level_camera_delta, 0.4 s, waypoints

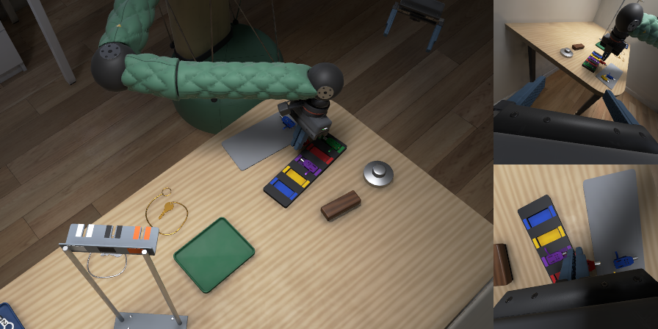R 83 1156 801, -28 94 -17, -57 -2 82, 3. L 392 1066 1072, -41 38 -83, -91 -15 38, 110. Camera 1963, -3 84 54, 100 4 0

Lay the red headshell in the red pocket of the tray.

R553510470498477500497 L500500500500500500500
